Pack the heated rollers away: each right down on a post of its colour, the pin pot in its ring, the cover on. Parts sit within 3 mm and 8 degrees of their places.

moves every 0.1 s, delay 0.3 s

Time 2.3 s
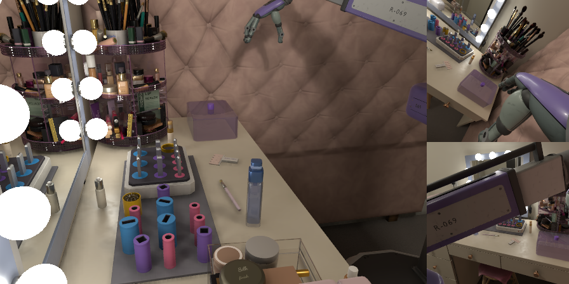C523 R544539552500600500401500486093t515490622i521603619m504605623r487605619l472601598e587496542

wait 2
Ri501500500r500493502l500498501
Ri502500500m501500500r500464501l501481507
Rm502500500r501442485l504457503
Rm502500500r503441464l509440481
Ri501500500r504464462l509453467
Rr503485473
Rl502495489
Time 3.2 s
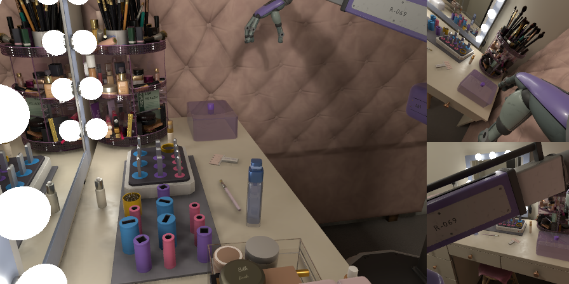C523 R544539552500600500401500486093t515490622i523603619m505605623r487568620l473580605e587496542

Rr500499494l502499494
R498501494t500504500i500497501m500496500l501499497
R495502485t500507500i500494502m500493500
R490505472t500510500i500491503m500490500
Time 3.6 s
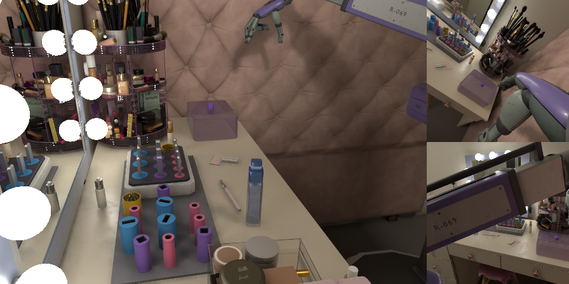C523 R544539552500600500401500486093t515490622i524603619m506605623r491532580l481533574e587496542

R485507460t500511500i500492502m500489500
R481509450t500511500i500491502m500489500
R479510445t500511500i500491501m500489500
R479510443t500510500i500490501m500489500
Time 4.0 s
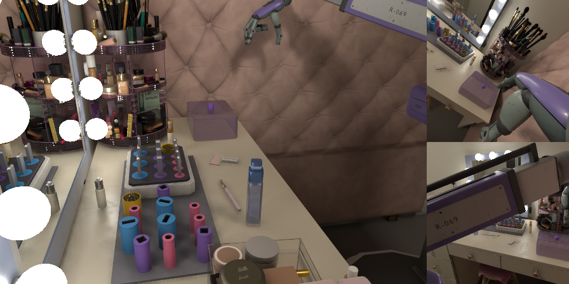C523 R542540547500600500401500486085t515497622i524597621m506598623r491532578l481532571e586497538

R479510443t500507500i500490500m500489500
R479510444t500505500i500489500m500490500
R479510443t500505500i500490500m500495500
R480510443t500506500i500496500m500495500
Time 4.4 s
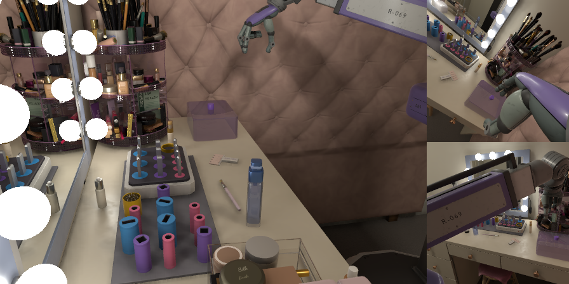C523 R534544527500600500401501486059t515511622i524585623m506584623r491532578l481532571e580500520

R481510443t500507500i500496500m500495500
R482511443t500503500i500498500m500499500
R482511443t500507498i499491499m500494498r500499498l501500498
R483510443t500501500i500498500m500499500r500499500l501500500
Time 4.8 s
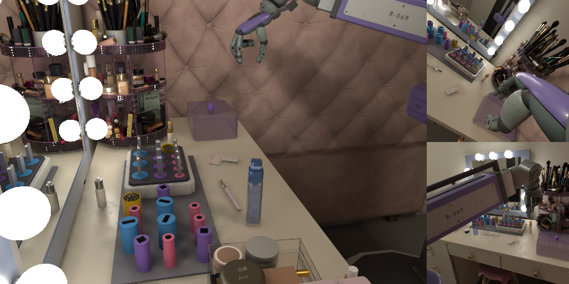C523 R525548505500600500401501486041t515518622i524574623m506574623r491532578l481532571e574504502

R484510442t500502500
R485510442t501511497i500496499m500495499r500500499l501500499
R485510442t500501500i500501500m500501500r500501500l501501500
R485511442
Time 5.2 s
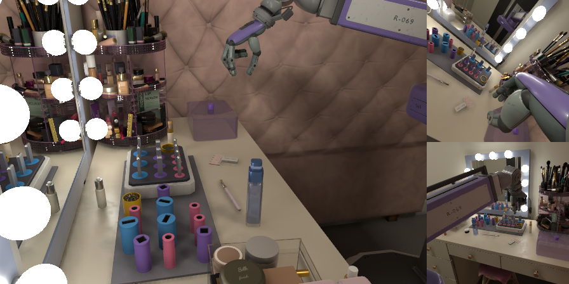C523 R518552483500600500401500486029t515524621i523568623m506569622r491531577l481532570e569507485

R486511441r500500501
R487510442
R488510442
R488510442
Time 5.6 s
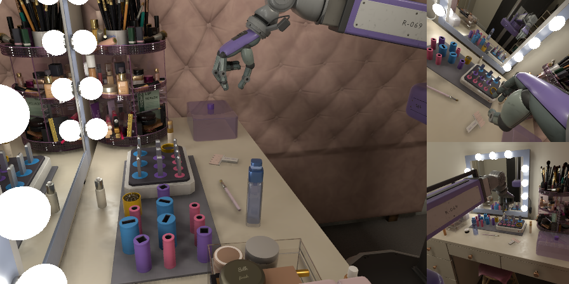C523 R512557461500600501401500486027t515527621i524569623m506569622r491532578l482532570e564511467

R487510442
R487510442r500500499
R487510442
R488510442
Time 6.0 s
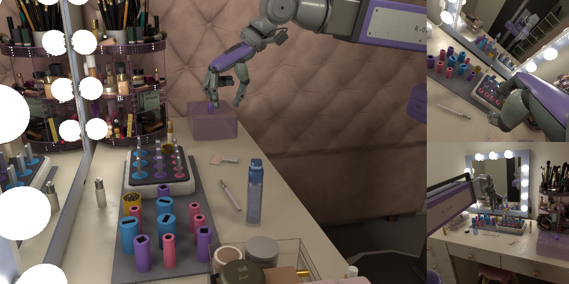C523 R507561438500600501401500486030t515525622i524570623m506571623r491531579l482533570e558514448

R488510442
R488512443
R488515444
R489523449
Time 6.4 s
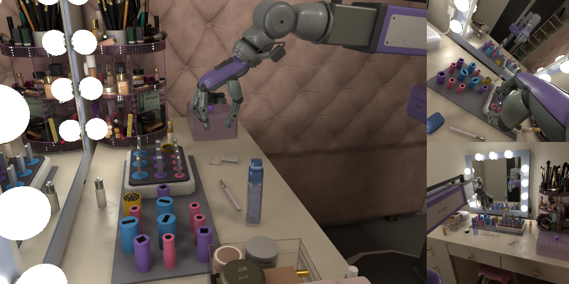C523 R501565415500600500401500486031t515525622i524570623m506571623r491532578l482533570e552517429

R490533456
R493542467
R495547478
R498543488
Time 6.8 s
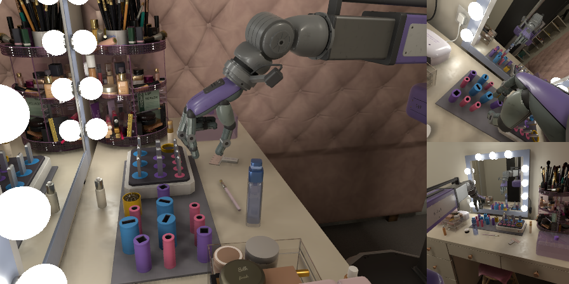C523 R497572393500600501401500486031t515525622i524570623m506571623r491532578l482533570e546523411

R500532496
R501518500
R501507501
hold
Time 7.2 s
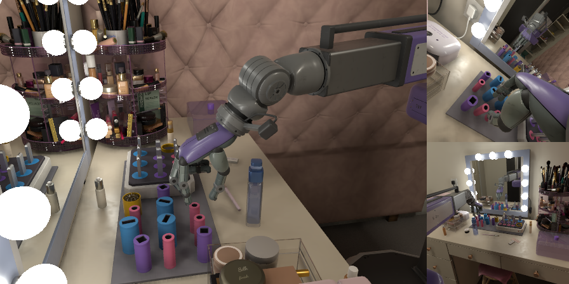C523 R494589382500600500401500486031t515525622i524570623m506571623r491532578l482533570e543537401

hold
hold
hold
hold
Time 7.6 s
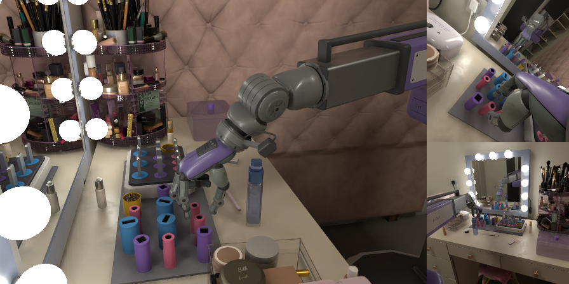C523 R494594382500600500401500486031t515525622i524570623m506571623r491532578l482533570e543541401

R501497502
hold
R501498502
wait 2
R500500502
R500507502t500504500i500496500m500497500
R499514502t500505500i500495500m500496500
R500514501i500495500m500496500
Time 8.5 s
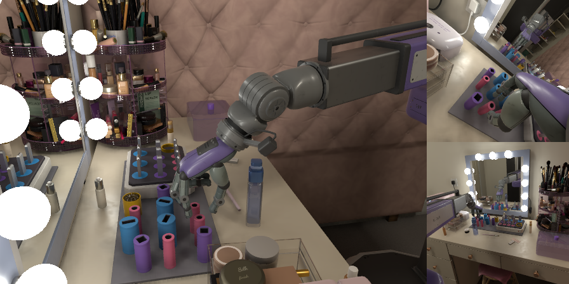C523 R494594382500600500401500486031t515525622i524570623m506571623r491532578l482533570e544541401

R500510501t500504500i500495500m500496500
Rt500504500i500495499m500496500
Rt500504500i500495499m500496500
Rt500499500i500501500m500496500
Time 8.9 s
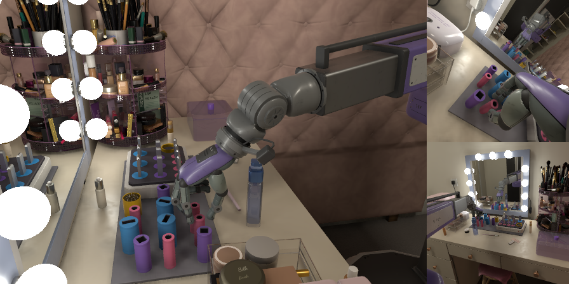C523 R494598383500600500401500486022t515529622i524565623m506567623r491532578l482533570e543545402

Rm500496500
Rm500495500
Rt501508498i499498500m500498499r500499499
R501498501t501514496i499495499m500498498r500499496l501499496
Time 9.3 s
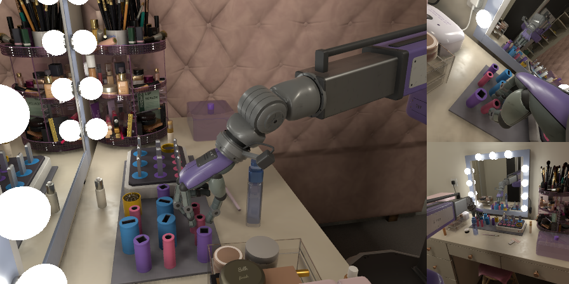C523 R494599383500600500401500486016t515531622i524562623m506562623r491532578l482533570e543546402

R500495501t501511497i500497499l502499496
R500487501t500509497i500495499m500495498r500499496l502499496
R500477502t500510497i499494499m500493498r500499496l502500496
R500463504t500512496i499493498m500492497r500499496l501499496
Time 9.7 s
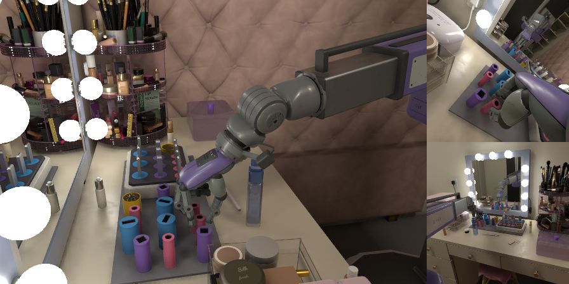C523 R494599383500600500401500486015t516532622i523563623m506561623r491531577l482532569e543546402

R499453508t501512496r500499496l501499496
R496454521r500499496l500499496
R492461536i499494499r500499496
R488475549t501515495i499493499m499492497r500499496l500500498
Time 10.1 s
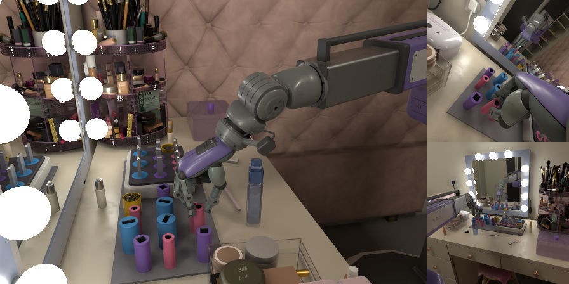C523 R494592383500600500401500486014t515533621i524562623m506561623r492530573l484531563e543539402

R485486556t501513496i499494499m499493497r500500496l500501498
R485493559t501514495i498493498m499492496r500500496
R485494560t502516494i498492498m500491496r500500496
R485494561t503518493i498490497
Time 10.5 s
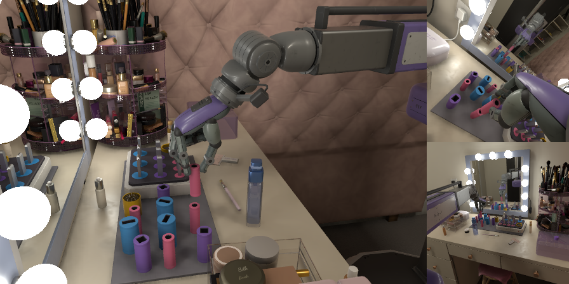C523 R491577395500600500401500486013t515533622i524562623m506561623r492528568l483530559e541527412

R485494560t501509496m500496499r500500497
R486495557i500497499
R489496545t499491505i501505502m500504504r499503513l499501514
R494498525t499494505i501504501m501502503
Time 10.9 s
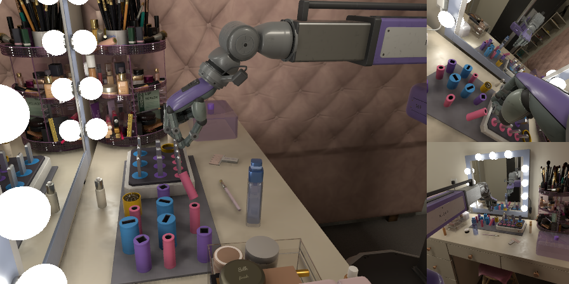C523 R485575417500600500401500486000t516546617i522556621m506554619r492528565l483531557e536525431

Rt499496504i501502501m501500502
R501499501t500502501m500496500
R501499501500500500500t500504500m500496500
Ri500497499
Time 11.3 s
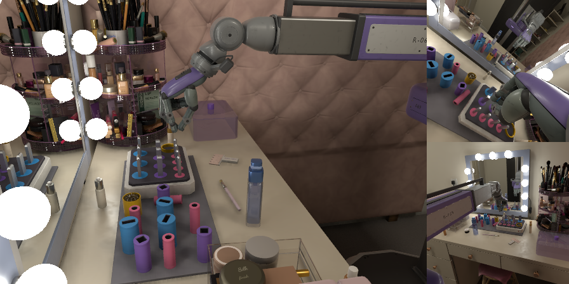C523 R480573435500600500401500486002t515540621i523559622m506556623r491531577l482532568e532524446

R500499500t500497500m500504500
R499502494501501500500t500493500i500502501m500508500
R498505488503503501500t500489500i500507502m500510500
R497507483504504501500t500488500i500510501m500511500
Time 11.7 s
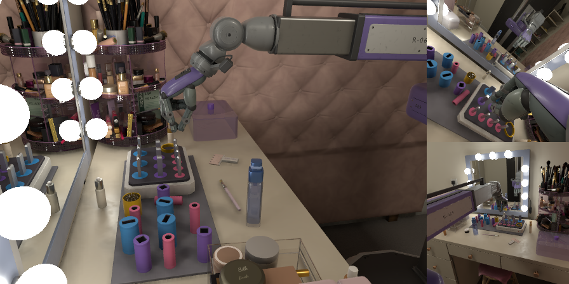C523 R480573435500600500401500486000t515543622i524558622m507552623r491532578l482532570e532524446

R496508480505504501500t500488500i500510501m500511500
R495509479505504501500t500489500i500512500m500511500
R495511479505505501500t500489500i500512500m500511500
R495513481505505500500t500489500i500511499m500511500
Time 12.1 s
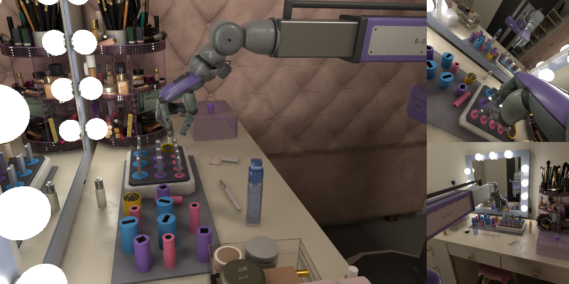C523 R479575431500600503401500489016t515532622i524563623m507563623r491532578l482532570e532525440

R496515482504504500500t500489500i500510500m500511500
R496516484504503500500t500488500i500510500m500510500
R497517486503503501500t500489500i500510499m500510500
R498519489503503501500
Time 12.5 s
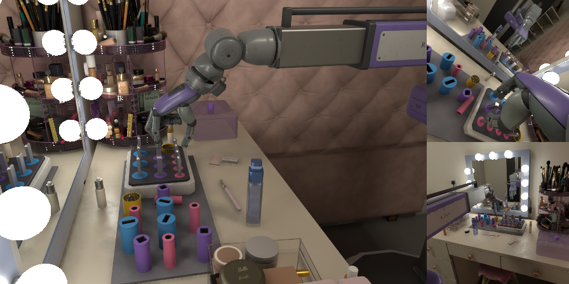C523 R477581422500599510400500496047t515517622i524580623m507579623r491532578l482532570e529530427

R499521492502502500500
R499522495
R500523498
R501523500
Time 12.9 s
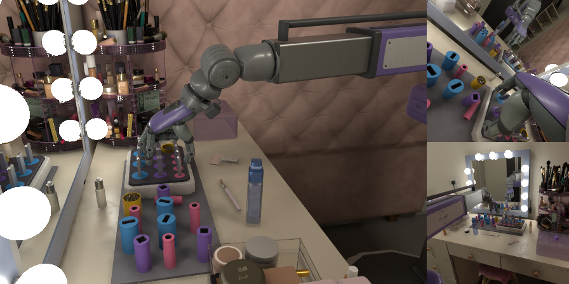C523 R475587418500599514400500500069t515505622i524590623m507590623r491532578l482532570e528535421

R501522501
R501520501
R500517501
R501511501
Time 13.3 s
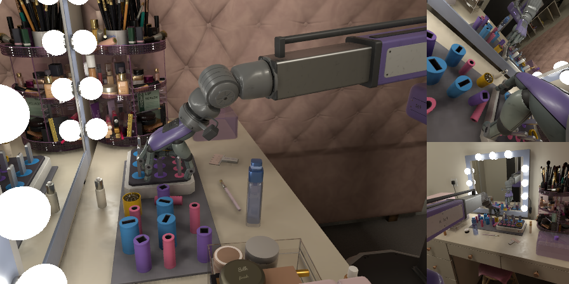C523 R475596416500599515400500500071t515504622i524591623m507591623r491532578l482532570e527543419

R501504501
R501500501
hold
hold
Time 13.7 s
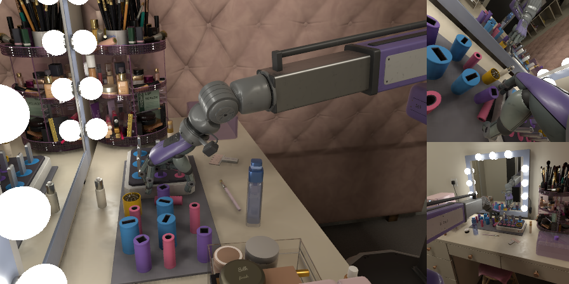C523 R475603416500599515400500500071t515504622i524591623m507591623r491532578l482532570e527549419

R500506501500501500500
R500513500500502500500
R500516500
R500513500
R500508501
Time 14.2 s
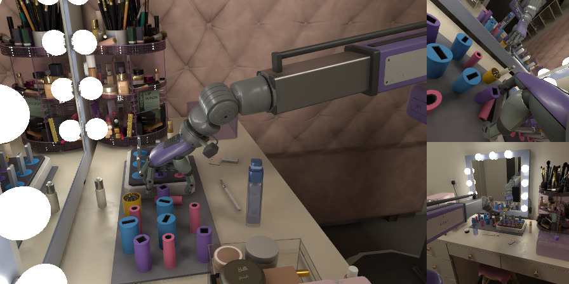C523 R475604416500599515400500501071t515504622i524591623m507591623r491532578l482532570e526550419

R501505501
hold
hold
hold
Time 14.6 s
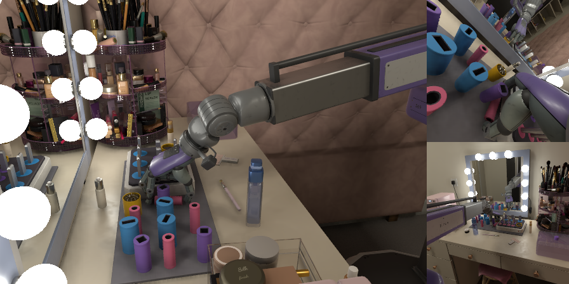C523 R475610416501599515400500502071t515504622i524591623m507591623r491532578l482532570e526555419

Rt500502500i500498500m500499500
Rt500505500i500495501m500495500
Ri500494500
Ri500494500m500495500
Rt500502500m500495500
Rt500502500i500495500m500495500
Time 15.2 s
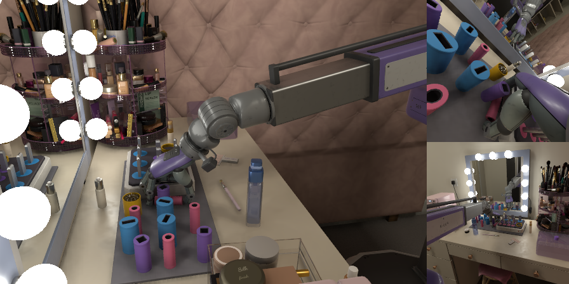C523 R475611416501599515400500502068t515506622i524589623m507589623r491532578l482532570e526556419

Rt500499500i500499500m500495500
Rt500502499i500498500m500499499
Rt500510499i499495500m500497499r500499497l501500498
Rt500517498i499492500m500494499r501499496l502499496
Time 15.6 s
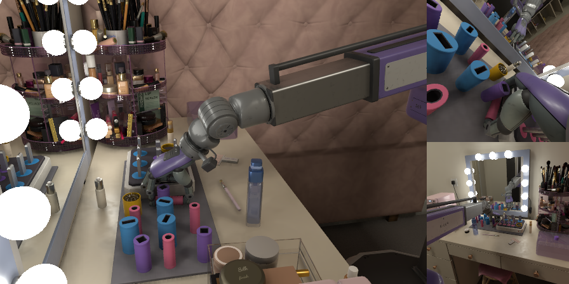C523 R475611416501599515400500502059t515509622i524583623m507583623r491532578l482532570e526556419

Rt501516498i499491500m499492499r501499496
Rt501517498i499489500m499490499r500499496l502499496
Rt501516498r500499496l501499496
Ri499489499r500499496l501499496
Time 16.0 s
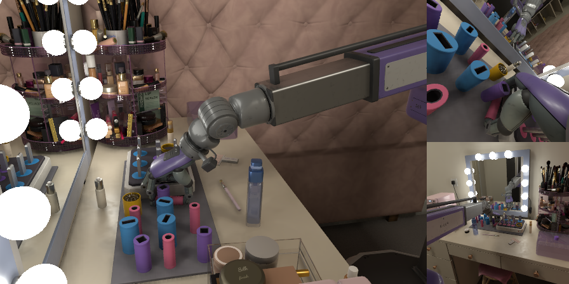C523 R475611416501599515400500502056t515511622i524582623m507582623r491531576l482532568e526556419

Rr500499496l501500496
R500497502t501517497m500491498r500499496
R500494502r500499496l500500498
R501487502r500499496l500500498
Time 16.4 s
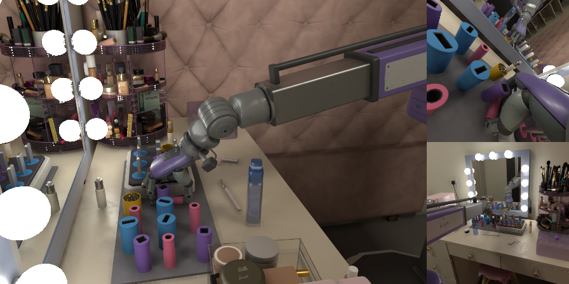C523 R475611416501599515400500502055t515511622i523581623m506581623r492530572l484530562e526556419

R501478502
R502466503500499501500t500516497r500500496l500501499
R503455505500498500500
R508449509500496500500
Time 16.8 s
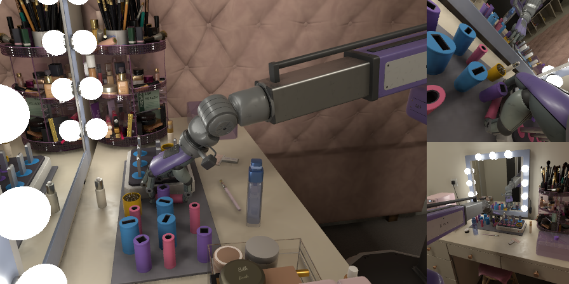C523 R475609416501599515400500502055t515512622i523581623m506582623r492528568l484530559e526554419

R511448515500494500500
R519456525500490500500r500501497
R524467535500486500500
R530485542500483500500
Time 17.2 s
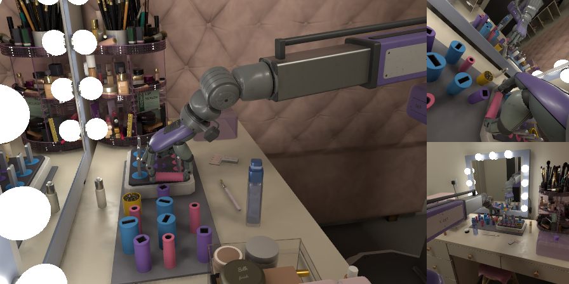C523 R476591418500599515400500498055t515512622i523581623m506582623r492528565l483531557e529537423

R532500545500481500500
R533511546500481500500
R532515546500481500500
R531517544500482500500
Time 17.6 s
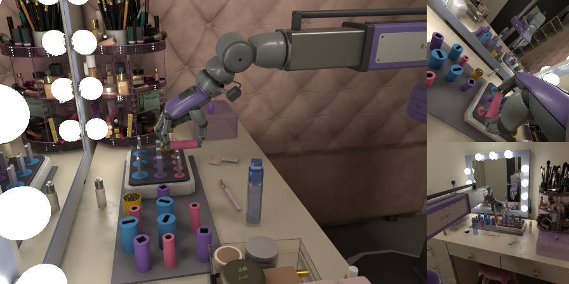C523 R484581429497599515402500483055t515512622i523581623m506582623r492529564l483531557e537530435

R529521541500483500500
R523531533500487499500
R516542524500490499500
R509547513
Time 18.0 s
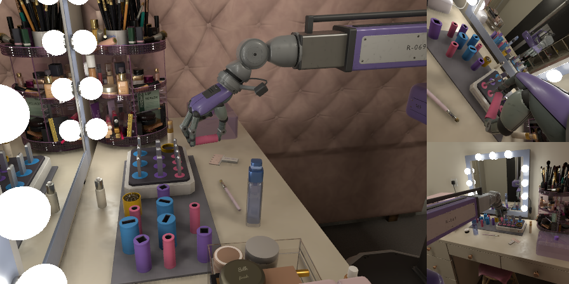C523 R496586446493599514409499458055t515512622i523581623m506582623r492529564l483531557e549535456

R504545506
R502534502501499500500
R501523501
R501512500500500500500
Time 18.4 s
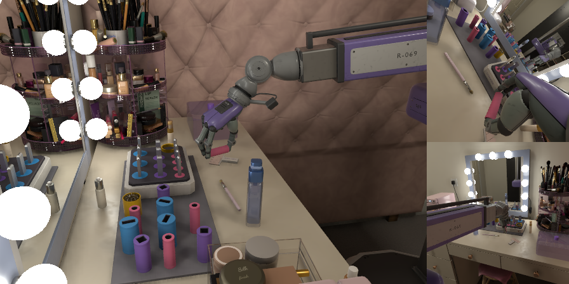C523 R503601456491599512416500446055t515512622i523581623m506582623r492529564l483531557e554546467

R500506500
hold
hold
hold
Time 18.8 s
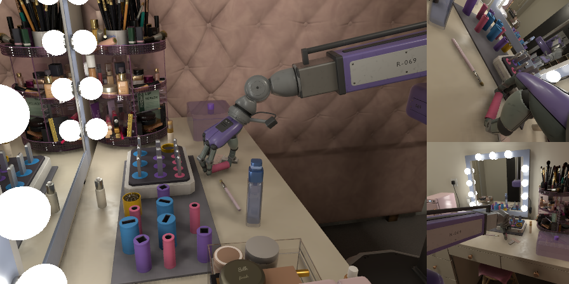C523 R503611457491599513416500445055t515512622i523581623m506582623r492529564l483531557e553555467

hold
hold
R501500499
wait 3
Rt500512498i500492500m500493499r500500499l501500500
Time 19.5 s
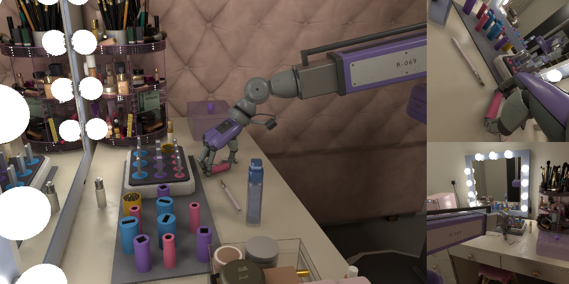C523 R503612456492599513416500445055t515512622i523581623m506582623r492529564l483531557e553556467

Rt500504500i500497500m500498500l501500500
Rt500499500i500501500m500501500r499500500l500500501
Rr499500500l500500501
Rt500499500i500501500r500500499
Rm500501500r500500499
Rt500497500i500503500m500503500
Rt500493500i500507500m500507500r500500503l500500504
Rt500494500r499501506
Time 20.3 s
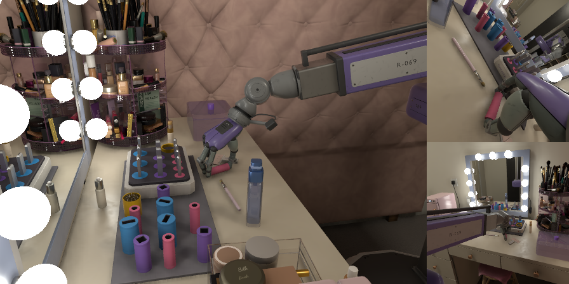C523 R503612456492599513416500445059t515510622i524584623m506584623r492529564l483531557e553556467

Rt500498500i500503500m500503500l500501509
Rl500500504
Rr500501503l500501507
Rr500501503l500501506
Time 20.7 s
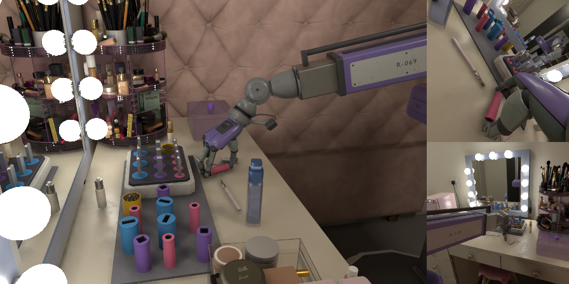C523 R503612456492599513416500445071t515504622i524590623m506590623r492529569l482531560e553556467

Rr500501503
Rr500501503l500501504
R500498501l500501502
R500495501r500500502l500501502
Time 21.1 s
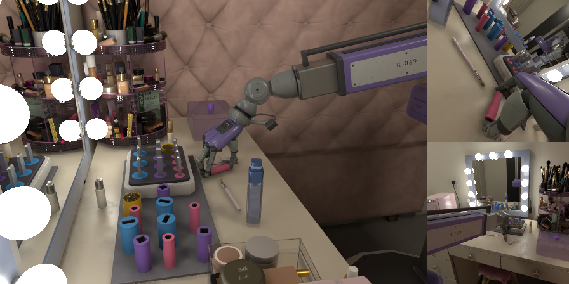C523 R503612456492599513416500445070t515504622i524590623m506590623r492531575l482532568e553556467

R500490500
R501486500l501500501
R501483500
R501482501
R500488501
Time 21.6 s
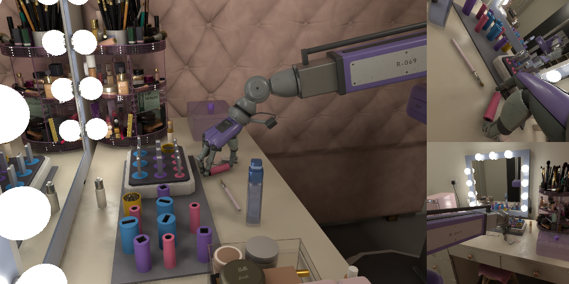C523 R503610456492599513416500445070t515504622i524590623m506590623r492532578l481533570e553553467

R500494501
hold
hold
R500499500501503501500t500504500i500497501m500497500
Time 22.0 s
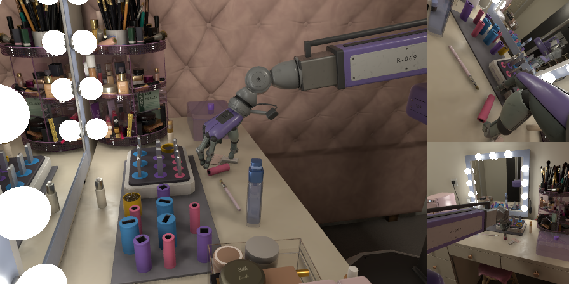C523 R504605456491599513416500445070t515504622i524590623m506590623r492532578l482532571e554550467

R500499499501507501500t500507500i500494501m500493500
R500499499502512501500t500510500i500491500m500490500
R500499499502516501500t500510500i500492500m500489500
R499499499503518501500i500493500m500489500
R499498498504520501500t500505500i500492500m500494500
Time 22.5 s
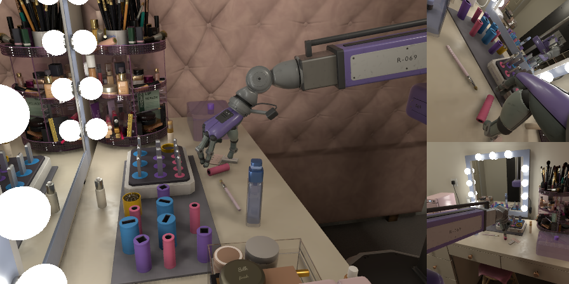C523 R503604456491599514414500449064t515508622i524587623m506587623r492532578l482532571e554550466

R499498498504520501500t500505500i500491500m500494500
R499498498504520501500t500506500
R498499499503520501500t500497499i500496499m500498499
R498498499504521501500t501505498i500495499m500495499r500499498l501500498
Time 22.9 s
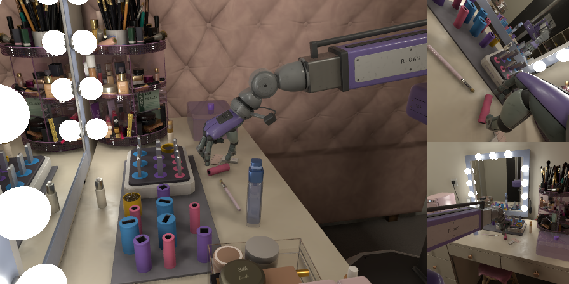C523 R503604456494598519405501470042t515518623i524576623m506574623r492532578l482532571e556549459

R498498499504521501500t500503500i500501500m501500500r499500500l501500500
R498498498504521500500t500503500i500499500m500499500
R498499499503520499500t500508498i499497499m500497499r500499497l501500498
R498499499504520499500t500501500i500501500m500501500r500500499l500500501
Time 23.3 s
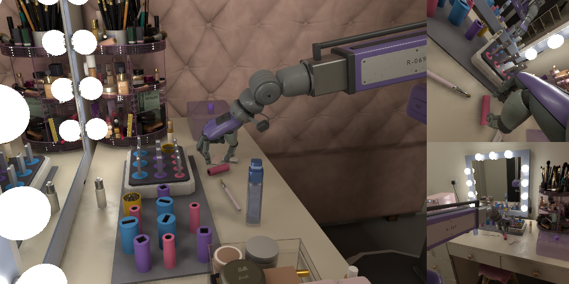C523 R502604455499597525400500496033t515521622i524569623m506570622r492531578l482532570e555550451

R498498500504521499500r500500501
R498498499504521499500r500500501
R498498499503520499500
R498499499503520499500
